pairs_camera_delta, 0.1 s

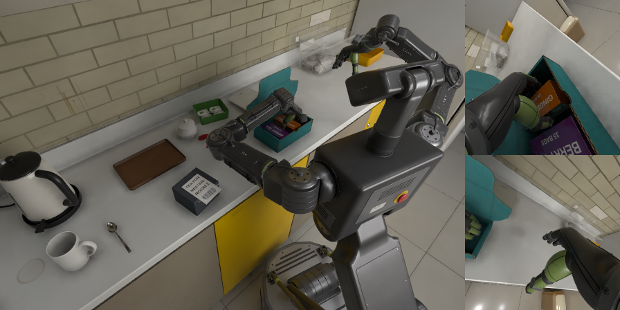R 463 -343 1053, 3 72 69, -41 -62 66, 96, tips 15 -12 123, 21 106 124, 4 106 125, -13 107 122, -28 104 102. L 252 -136 1147, -13 57 81, -77 46 -45, 50, tips 15 -12 124, 20 -77 125, 4 -78 125, -12 -78 122, -28 -90 109. Base. Camera 747, -3 -72 -69

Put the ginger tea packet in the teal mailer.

R: position x=+0 y=+0 z=+0 rotation rx=+0.0 ry=+0.1 rz=-0.1 | L: position x=+0 y=+5 z=+5 grip=-15 thumb thumb_x=+0 thumb_y=-4 thumb_z=+0 index index_x=+0 index_y=+2 index_z=+0 middle middle_x=+0 middle_y=+1 middle_z=+0 ring ring_x=+0 ring_y=+1 ring_z=+0 little little_x=+0 little_y=+0 little_z=+0 | base forward=+0 left=+0 turn_left=+0.0
